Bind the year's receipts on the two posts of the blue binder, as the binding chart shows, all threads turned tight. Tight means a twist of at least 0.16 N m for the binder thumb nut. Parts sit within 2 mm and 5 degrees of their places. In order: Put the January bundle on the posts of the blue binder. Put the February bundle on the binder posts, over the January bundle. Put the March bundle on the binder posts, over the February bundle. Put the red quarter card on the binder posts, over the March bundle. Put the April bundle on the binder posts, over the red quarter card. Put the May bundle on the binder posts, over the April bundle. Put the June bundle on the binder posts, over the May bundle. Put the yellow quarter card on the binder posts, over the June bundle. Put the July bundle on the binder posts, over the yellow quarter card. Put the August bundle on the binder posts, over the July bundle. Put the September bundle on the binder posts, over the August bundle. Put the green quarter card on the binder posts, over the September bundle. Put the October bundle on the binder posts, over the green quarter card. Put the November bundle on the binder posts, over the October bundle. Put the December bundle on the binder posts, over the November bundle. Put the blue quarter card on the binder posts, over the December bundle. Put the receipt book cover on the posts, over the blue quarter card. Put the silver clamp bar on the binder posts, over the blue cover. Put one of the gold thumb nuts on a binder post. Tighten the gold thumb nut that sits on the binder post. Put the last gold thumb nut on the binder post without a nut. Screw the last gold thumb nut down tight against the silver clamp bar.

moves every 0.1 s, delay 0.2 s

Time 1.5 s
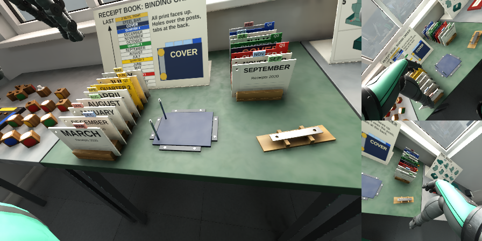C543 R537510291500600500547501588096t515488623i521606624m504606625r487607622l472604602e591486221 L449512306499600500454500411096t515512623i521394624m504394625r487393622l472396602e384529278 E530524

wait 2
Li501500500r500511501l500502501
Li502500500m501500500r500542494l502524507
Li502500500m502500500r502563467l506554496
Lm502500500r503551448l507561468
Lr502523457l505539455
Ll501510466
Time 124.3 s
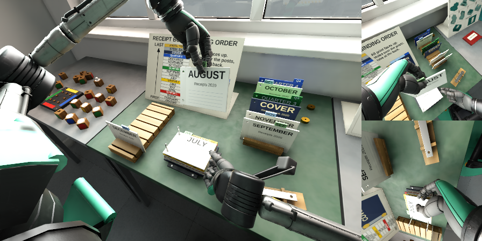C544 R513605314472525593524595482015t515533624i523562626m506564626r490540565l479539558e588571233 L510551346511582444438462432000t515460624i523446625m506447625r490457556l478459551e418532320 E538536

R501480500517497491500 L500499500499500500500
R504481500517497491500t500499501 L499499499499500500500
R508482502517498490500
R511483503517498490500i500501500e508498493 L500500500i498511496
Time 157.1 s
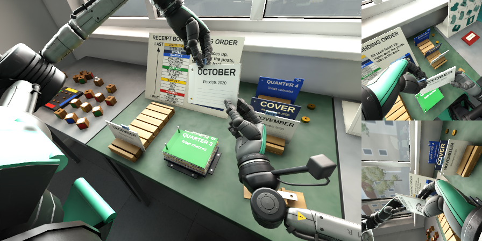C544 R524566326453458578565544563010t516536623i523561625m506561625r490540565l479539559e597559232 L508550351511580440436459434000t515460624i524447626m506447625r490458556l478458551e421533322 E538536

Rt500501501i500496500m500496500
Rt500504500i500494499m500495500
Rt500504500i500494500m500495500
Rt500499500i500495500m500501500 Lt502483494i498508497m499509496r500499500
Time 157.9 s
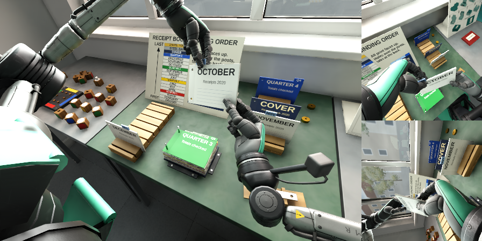C544 R524566326453458578565544562002t515537625i524553626m506554625r490540566l478539560e596559232 L508550351511580440436459434000t515461624i524446626m506446626r490457556l478458551e421533322 E538536

R496510494497500502500m500490495r500500497l501500497 L500486510t500499500i500500499m500500499
R492519489493500506500t502521491 L504481514502499500500t500502499i500497499m500497499
R487520487488501511500m499489495r500500497 L519494505506497499500t500507499i500492499m500492499r500500503l500501503
R484515489483501515500r500500497l500500498 L535512493510496499500t500506499i500493500m500493500r500501503e507498503
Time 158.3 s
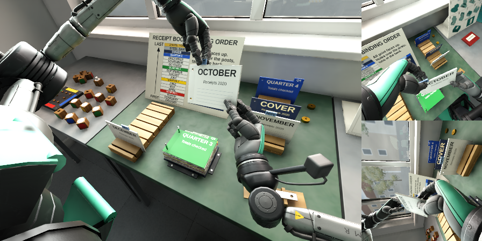C544 R524567326454459579564546562000t515540624i524554625m506554625r490540562l479539556e596560232 L508547353511579440436459434003t515463625i524445626m507445626r490458556l478458551e423532323 E538536

R482513491480501516500 L542522486512495499500t500504500m500496500r500501507l501502506e507501503
R482513492480501516500 L543524485512495499500l500501504
R482513492479501517500r500501498l500501498 L543526484512495499500l500500503
R483512492479501517500 L543525484512495498500r500500502l500500502
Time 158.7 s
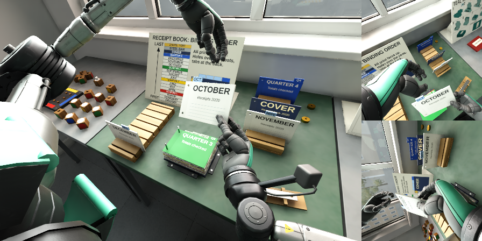C544 R518575321462470587554570548000t515540624i524554625m506553625r490540559l479539553e593565232 L520549353514586451440468427015t515468624i524438625m507438625r490459560l478460554e427532325 E538536

R482512492480501517500 L542525484512495498500r500500502l501501502
R483513492480501517500r499501499l500501499 L542526484512495498500l501501502
R483514493480501517500 L543526484512495498500r500500502
R484516493481501515500 L541527484512495499500e532505505
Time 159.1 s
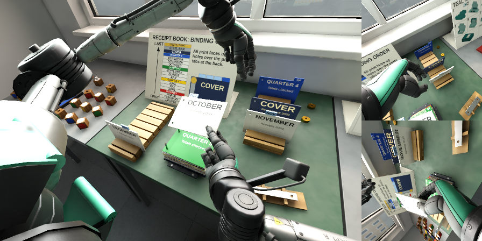C544 R511581318468486594537590525000t515540624i524554625m506553625r491541557l479540552e589568235 L536559348518592465444481419015t515468624i524438625m507438625r490459564l478460558e435534327 E538536

R490523496487501510500r500502499l500501500 L534533487510496499500e527508503
R496526498 L525538490507497499500e520512501
R499519499 L513538494504498499500
L504530498
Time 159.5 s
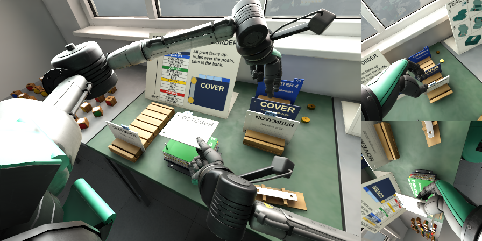C544 R504590315472507596513599497000t515540624i524554625m506553625r490542556l478541551e585572235 L555573342522596484451497413015t515468624i524438625m507438625r490459566l479461559e448538329 E538536

L499518499
hold
hold
hold
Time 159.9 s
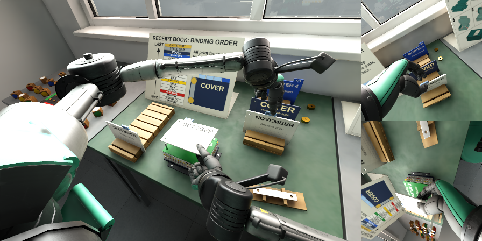C544 R504596315472508596513599496000t515540624i524553625m506553625r490543556l478542551e585574234 L559586341523597488452500412015t515468624i524438625m507438625r490459566l479461559e450543329 E538536

R501503500500498501500 L500508501
R501506500501496501500 L499515502500499500500
R502507500501496500500 L500517501
R501507500501497500500 L501515500500499500500
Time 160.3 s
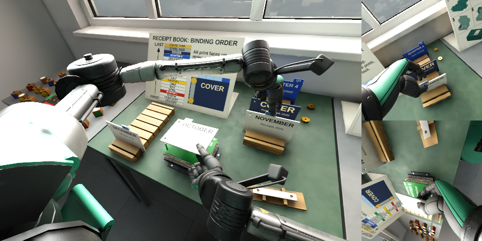C544 R504596315471507595513599496000t515540624i524553625m506553625r490543556l478542551e585574234 L559587341523597488452500412015t515468624i524438625m507438625r490459566l479461559e450543329 E538536

R500506500 L501512499
R500507500500499500500 L501509499t500498500i499502500m500502500
R500507500 L501505499t500496500i499504500m500504500
R501507499 L501503499
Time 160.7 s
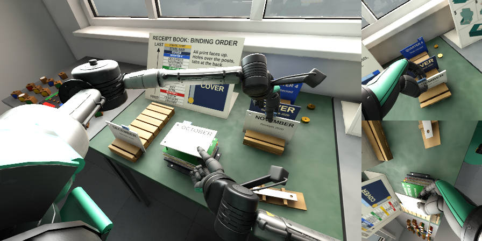C544 R504599315466506594512599498000t515540624i524553625m506553625r490543556l478542551e587575232 L559593341523597488454500411015t515468624i524438625m507438625r490459566l479461559e451546329 E538536

R500504499 Lt500496500i500504500m500504500
Lt500496500i500504500m500504500
Li500504500m500504500
Lt500496500i500504500m500505500
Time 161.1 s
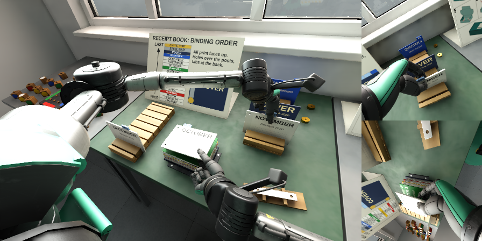C544 R505601315466506594512599498000t515539624i524553625m506553625r490543556l478542551e587575231 L559595341523597488454500411008t515465624i523442625m507442625r490459566l479461559e451547329 E538536

Lt500501500i500505500m500505500
Lt500496499i500501499m499501499
Lt501487495i499504498m499504497r500500498l500499498
Lt502478491i498506496m499507495r500500497l501500497
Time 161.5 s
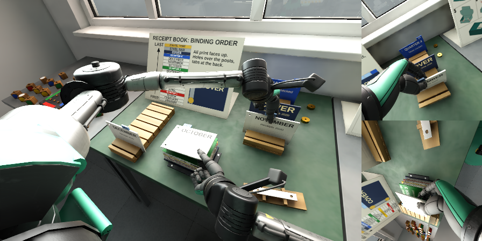C544 R504602315466507594512599498000t515539624i524553625m506553625r490543556l478542551e587575231 L559595341523597488454500411002t515463625i524446626m507446626r490459566l479461559e451547329 E538536

Lt503478491i498509496m499509495l501500497
Li498510496m499510495r500500497l501500497
R500500501499500499500 L500493500r500500497
R500499502497500496500 L500483500l500500498e501490502
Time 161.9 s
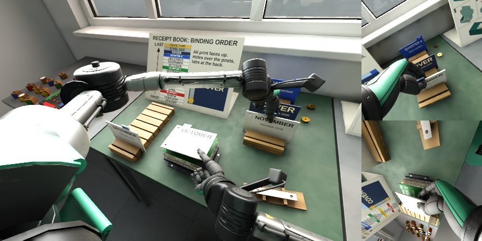C544 R504602315466507594512599497000t515539624i524553625m506553625r490543556l478542551e587575231 L559595341523597488454500411000t515460624i523446625m506446625r491460564l479461557e451547329 E538536

R500498503494499493500 L500471500r499500497l500500498
R499498503492499490500 L500463500
R498498502492499490500 L500455500r500499497l500499498
R498498500494499492500 L500449500
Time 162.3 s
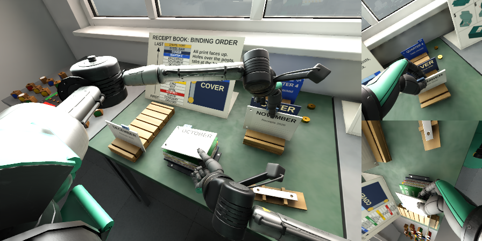C544 R505601316466513593518598493000t515539624i524553625m506553625r490543556l478542551e586573234 L559588341523597488454500411000t515460624i524447625m505446625r490460560l479461554e451543329 E538536

R499498501496500495500t500511496i499495498m500495497 L497446501498500500500e502478501
R499500502t499500500i500499500m500499500 L490448502496501501500t502480492r499499498l500499499e497478500
R500500502t500499500i500501500m500501500 L477457503493503501500e484484499
Rt500498500i500501500m500502500 L461473505488506501500
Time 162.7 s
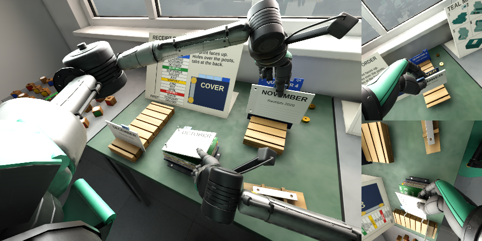C544 R504601316467526591529594484000t515539624i524554625m506553625r490543556l478542551e583569240 L559568341523596487454499411000t515460624i524446625m505446625r491459558l479460552e452536330 E538536

R499500502t500498500i500502500m500502500 L450486507484508502500
Rt500498500i500503500m500503500 L446491508482508502500i497510496r500499499l500499499
R503500500t500496500i500505500m500506500r500498504l501498502 L445492507482508502500
R510501497i500505500l500499503 L446492506483508501500
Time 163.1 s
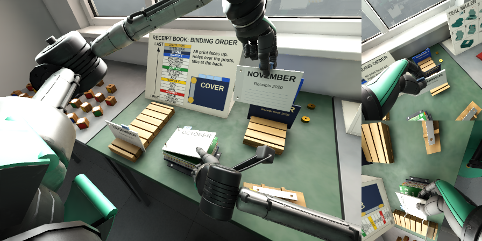C544 R504601316468526591530594484004t515537624i524556625m506555625r490543556l478542551e582569240 L544555342520594471447485416000t515460624i524446625m505446625r490458556l478459551e440532328 E538536

R515503496i500503500m500505500r500498507l501498506 L451493506484507501500
R516504496m500504500l500499504 L460495505487506502500
R515503496t500499500m500504501 L473498504491505502500
R515503496r500500502l500500502 L488499502
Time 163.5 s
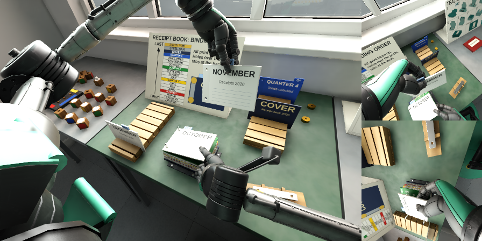C544 R508602316468526591530594483012t515533624i524561625m506559625r490541560l478540554e585569238 L522551344514584448439466429000t515460624i523446625m505446625r490457556l478458550e426534324 E538536

R511499497502499498500m500499500r500500502
R505492498507499496500r500500502 L500500500
R501486499511499494500l501500501
R500482499514498493500
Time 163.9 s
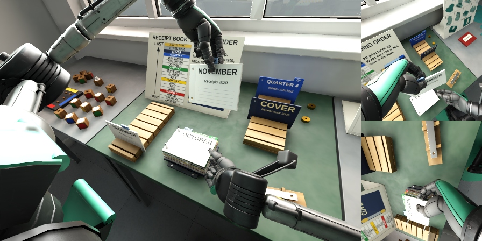C544 R514603314467525591530594485015t515532624i524561625m506563626r490541564l478539558e590568234 L515550344511580441436460434000t515460624i523446625m505446625r490457556l478458550e423534323 E538536

R501480500516498493500l500500501
R503481500517498492500
R505482501517498492500
R508483502517498492500
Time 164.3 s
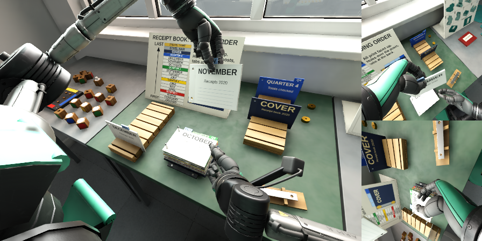C544 R514596314467513593539592501014t515532624i524561625m506562625r490541566l479539559e591566233 L514550345510580441436460434000t515460624i523446625m505446625r490457556l478458550e423534323 E538536

R511483502517498492500t500499500i500501500m500501500
R513484503516498492500
R514484504516498492500t500499500
R514485504517498492500t500499500i500501500
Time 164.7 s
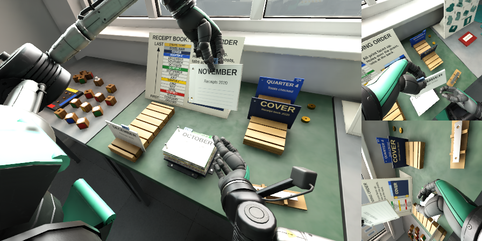C544 R517587315464492593550582527014t515532624i524561625m506562625r490541566l478539559e594564231 L514550345510580441436460434000t515460624i523446625m505446625r490457556l478458550e423534323 E538536

R514485504517498492500t500499500m500501500
R514485504516497492500 Lt502481492i498511495r500499500
R514484504516497492500t500499500i500501500m500501500
R514485503517498492500m500501500
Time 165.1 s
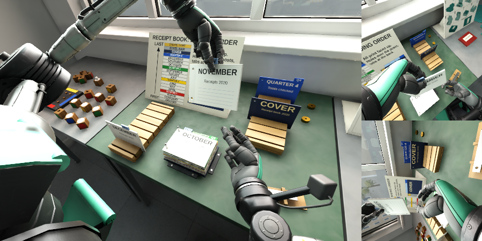C544 R522581317459476588557569545017t515531624i524563625m506563625r490541566l478539559e598563228 L514550345510580441436460434000t515460624i523446625m505446625r490457556l478458550e423534323 E538536

R513486503515498493500t500499500i500501500
R510489503512498495500
R507492502508499496500
hold
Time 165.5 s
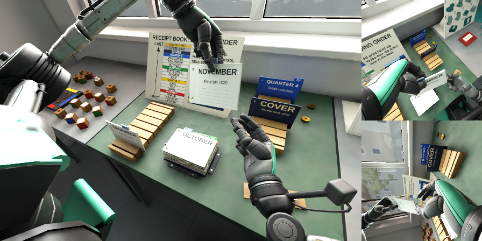C544 R528573318452460578562547563019t515530624i524564625m506564625r490541566l478539559e601561224 L514550345510580441436460434000t515460624i523447625m505446625r490457556l478458550e423534323 E538536

R501499500
hold
hold
R495496506499502501500
R491492511498503502500t500502500i500499500m500499500
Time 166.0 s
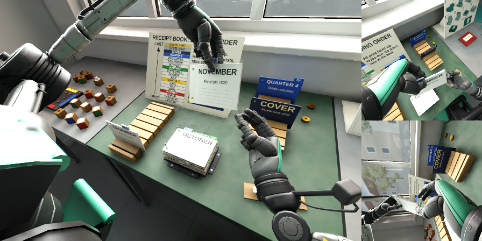C544 R530571319449457575563540566019t515529624i524564625m506564625r490541566l478539559e602560223 L514550345510580441436460434000t515460624i523447625m505446625r490457556l478458550e423534323 E538536

R490491513499502502500t501505499i499498500m500498499
R491492512t500502500i500499500m500498500
R493493510t500503500i500499500m500498500
R495494508t501508498i499496499m500496499r500500498l501500498
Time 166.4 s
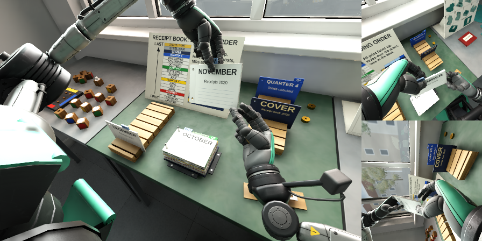C544 R528568322452457577564542564017t515531624i524563625m506563625r490541566l478539559e599561227 L514550345510580441436460434000t515460624i523447625m505446625r490457556l478458550e423534323 E538536

R496496506t500503500i500496500m500496500r500500501l501500500
R498498504t500502501m500496501
Ri501497501m500497501
Rt500503500i500496500m500495500
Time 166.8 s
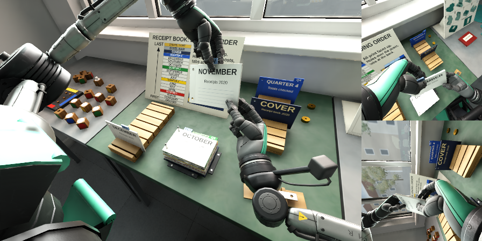C544 R525566326452457576564542564008t516537623i523560625m506560624r490541565l479539558e597560231 L514550345510580441436460434000t515460624i523447625m505446625r490457556l478458550e423534323 E538536

Rt500505500i500495500m500494500
Rt500505500i500495500m500495500
Rt500499500i500495500m500500499
Rt500507498i499498499m500496498r500500499 Lt501485494i498508496m500507496
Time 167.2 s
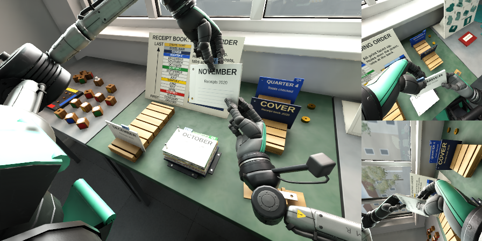C544 R525566327452457577564542564002t515538625i524555625m506555626r490541566l479539559e597560231 L514550345510580441436460434000t515460624i523447625m505446625r490457556l478458550e423534323 E538536

Rt501516494i498495497m499492496r500500497l500500498 L500499500t500495498i499503499m500503499
Rt503525490i497492496m499489495 L500498501t500501500i500499500m500499500
Ri498490495m499489494r500500497l500500497 L500497502t500501500i500499500
R499501498499501500500i498489496m499488494r500500497 L499494504
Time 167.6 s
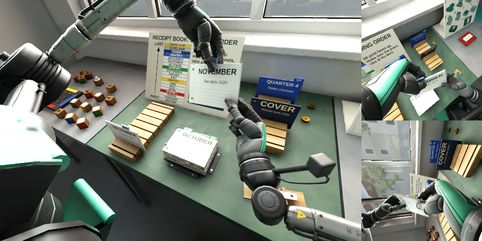C544 R525566327452457577564542564001t515538625i524554626m507554625r490541566l479539559e597560231 L514550345510580441436460434000t515460624i523446625m506446625r490457556l478458550e423534323 E538536

R496510493496501502500r500500497l501500498 L496486510m500499500e503493501
R492518489493500506500t502523490r500500497l501501498 L490480515501499500500t500503500i500496500m500496500
R487518488488501510500 L474490511504498499500t500506500i501494500m500495500r500502504l500502504
R483515490483502514500m498489494r500500497l500500498 L458506503506497499500t500505500m500495500r500501503l500501503
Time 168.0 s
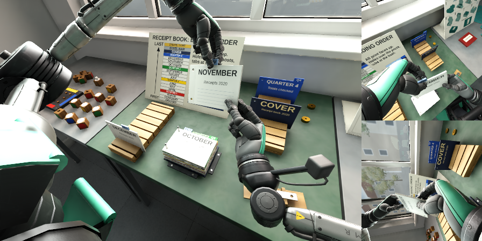C544 R524568326454458578564545562000t516540624i524553625m507553625r490540562l479540556e596561231 L514547347510580441436460434003t515462624i523445625m506445625r490457556l478458550e424533323 E538536

R480512491480501516500 L449515498508497499500r500502507l501502505
R480511491479501517500r500501497l500500498 L448518496508497499500m501499500r500501504l501501502
R482511491479501516500 L450519496508497499500r500500504l500500502
R483511492479501516500 L451519496508496499500r500500502l500500502
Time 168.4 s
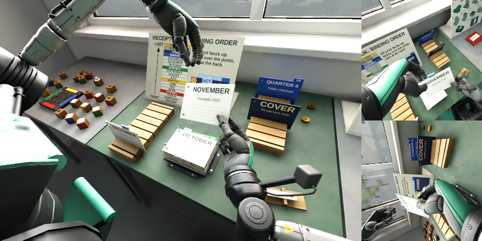C544 R518576322462469587554569548000t515540624i524553625m506553625r490540559l479540553e593566231 L499548350514584448439466429014t514467624i524439625m506439625r490458560l478460554e411532316 E538536

R482511492479501517500r499501499l500501499 L451518496508496499500r500500502
R482512492479502517500 L450518496508497499500r500500502e468495450
R482513493479502516500 L449519496508497499500r500500502l500500502e474499450
R483515493480501515500 L450519496508496499500r500501501e478499448
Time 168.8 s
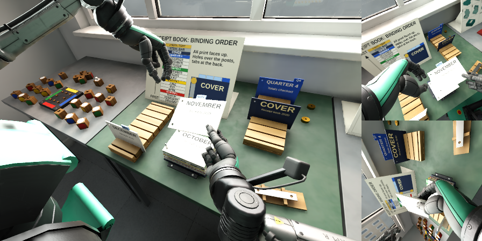C544 R511582318469489594535591522000t515540624i524553625m506553625r490541557l479541552e589569234 L478556349517590460442476422014t515467624i524439625m507439625r490459564l478460557e393530296 E538536

R490522496487500510500 L450519495508496500500r500501501e483498448
R497526499495500504500 L451519495508497500500l501500501e488501452
R500519499 L451519496508497499500e492506455
L452521496508496499500l501501501
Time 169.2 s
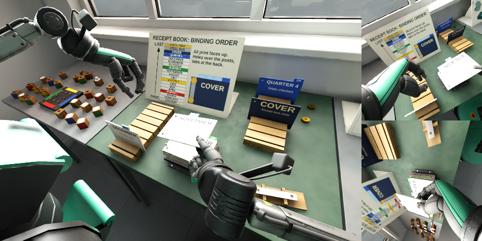C544 R504589315471508595515599496000t515540624i524553625m506553625r490542556l478541551e584573235 L457565347520594472446487417014t515467624i524439625m507439625r490460566l478460559e384529274 E538536

R500500500500500500500 L459528496507497500500
R500499500 L469535497505498500500
L483535498
L495530499
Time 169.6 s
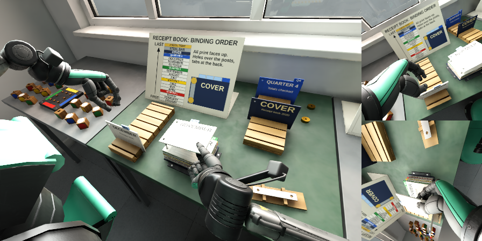C544 R504594315471509595515599495000t515540624i524553625m506553625r490542556l478541551e584575234 L437574346523596484450498413014t515467624i524439625m507439625r490460566l479461560e381532257 E538536

L500517500
hold
L500500499
hold
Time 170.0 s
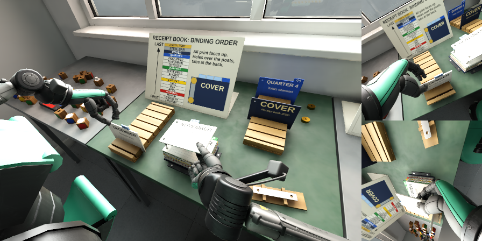C544 R504594315471509595515599495000t515540624i524553625m506553625r490542556l478541551e584575234 L433586346523596486451499413014t515467624i524439625m507439625r490460566l479461560e381534254 E538536

R500500500 L500501500
R500503500 L500507502501499500500
R500506500i497489495m500490495r500501499l500501499 L500514502e500505501
R500507499501499499500 L500516501
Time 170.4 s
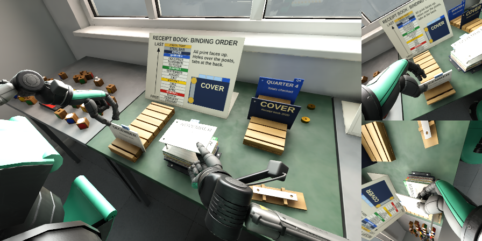C544 R504594315471509595515599495000t515540624i524553625m506553625r490542556l478541551e584575234 L433587346523596487451499413014t515467624i524439625m507439625r490460566l479461560e381534254 E538536

R500506499 L501513500500500501500
R501506500 L501510499
R501507500 L501508499t500498500i500501500m500502500
R500507499 L501505499t500496500i500504500m500505500
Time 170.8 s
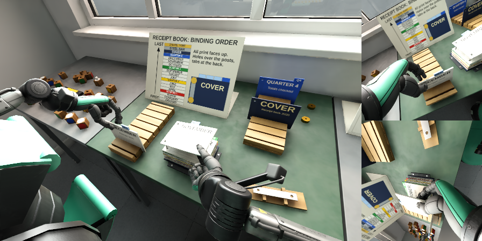C544 R504597315471509595516599496000t515540624i524553625m508553625r490543555l478542551e584576233 L433592346523596487452500412014t515467624i524439625m507439625r490460566l479461560e381535254 E538536

R500506499 L501503499
R500504500 Lt500497500i500504500m500505500
Lt500497500i500504500m500505500
Lt500497500i500504500m500505500
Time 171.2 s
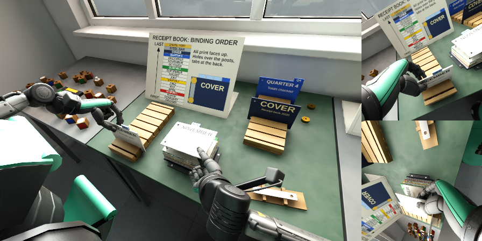C544 R504600315471509595515599496000t516540624i524553625m508553625r490543555l478542551e584577232 L433595346522597487452500412007t515464624i524442625m507443625r490460566l479461560e381535255 E538536

Lt500498500i500504500m500501500
Lt500501500i500504500
L500500500t501495498i499501499m499504498r500500499l500500499
Lt502486495i498504497m499508496r500500497l500500498
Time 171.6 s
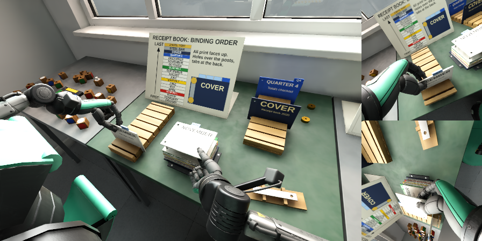C544 R504600315471509595515599496000t516540624i524554625m508553625r490543555l478542551e584577232 L433595346522597488452500412002t515463624i524446625m507446626r490460566l479461560e381535255 E538536

Lt503478491i497507496m499511494l501500497
Lt503478491i498509496r500500497
Lt502479492m499511495r500500497l501499497
Lr500500497
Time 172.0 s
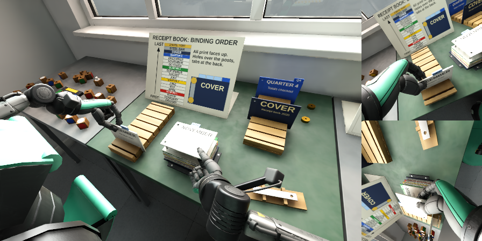C544 R504600315471509595515599496000t516540624i524554625m508553625r490543555l478542551e584577232 L433595346522597487452500412000t515461624i523447624m507447625r490460564l479461558e381535255 E538536

R501500498500499499500 Lm498511494r500500497l500500498
R502500498 Lm498512494r500500497l500500498
R502500500500499500500
R501500502 Lr500499497l500499498
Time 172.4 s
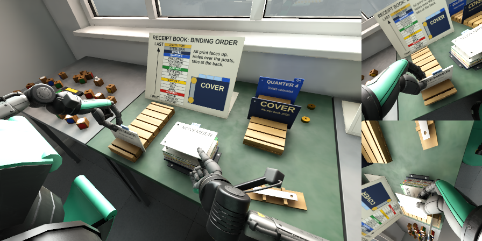C544 R504600315470509595516599496000t516540624i524554625m508553625r490543555l478542551e584576232 L433595346522597488452500412000t515461624i524447624m507447625r490460561l479460555e381535255 E538536

hold
R499500501
R498500501 Li498508497r499499499l500499499
R498500500
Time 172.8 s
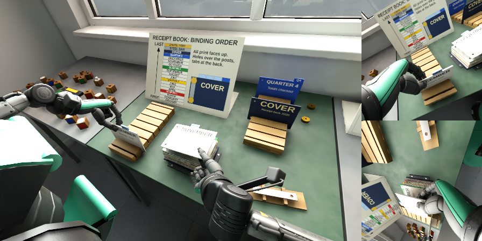C544 R505600315469509595516599496000t516540624i524554625m508553625r490543555l478542551e585576232 L433595346522597488452500412000t515461624i524447624m507447625r490460558l479460553e381535255 E538536

R499500499
Lr500498499l500499499
R501501499
hold
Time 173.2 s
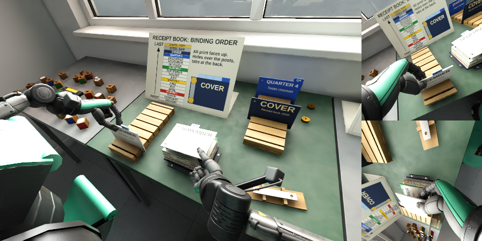C544 R504600315469509595516599496000t516540624i524554625m508553625r490543555l478542551e584576232 L433595346522597488452500412000t515461624i524447625m507447626r490459557l478459552e381535255 E538536

hold
R500500501
hold
hold
R500500502498500498500 L500489500
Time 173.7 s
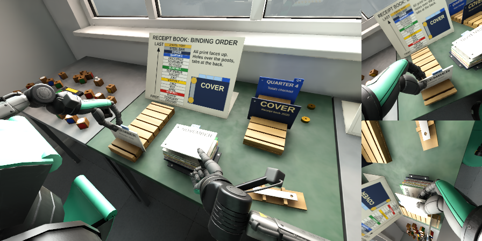C544 R504601315469509595516599496000t516540624i524553625m508553625r490543555l478542551e584576232 L433595346522597488452500412000t515461624i524447625m507447626r490457556l478458551e381535255 E538536

R500499503495500495500 L500478500
R500498504492500492500 L500468501
R499498503490499491500 L500461501
R499498502491499493500 L500454501500500499500e500499498
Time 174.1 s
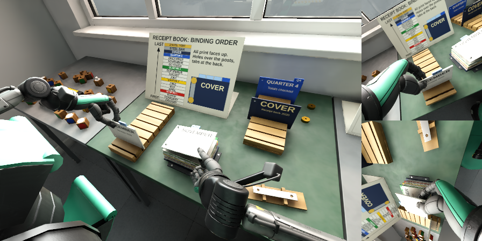C544 R505601315470514594519598492000t516540624i524554625m508553625r490543555l478542551e584575234 L433591346522597488452500412000t515461624i524447625m507447626r490457556l478458551e381534254 E538536

R499498501494500495500t502518493i498492497m498492496 L501449501e500499502
R499499502497500497500t500506498i499497499m499497499 L505448501499500500500e500495508
R499499503t500499500i500500499m500501500 L512451501498501500500t501480491m499512493e500492515
Rt500498500i500501500 L528466502495502500500e501491527
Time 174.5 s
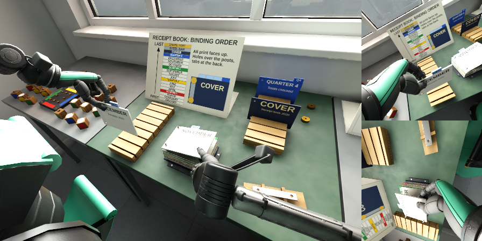C544 R504601316472529591530593480000t516540624i524554626m507553626r490543555l478542551e581571240 L434569346522597488452500412000t515461624i524447625m507448625r490457556l478458551e381533254 E538536

Rt500498500i500501500m501502500 L543481503492503501500
Rt500498500i500502500m500502500 L552492503490504501500
R501501501t500495500i500505500m500507500r500499502l500499501 L554495503490505500500
R507501498t499495500i500506500l501497503 L554496502490505500500
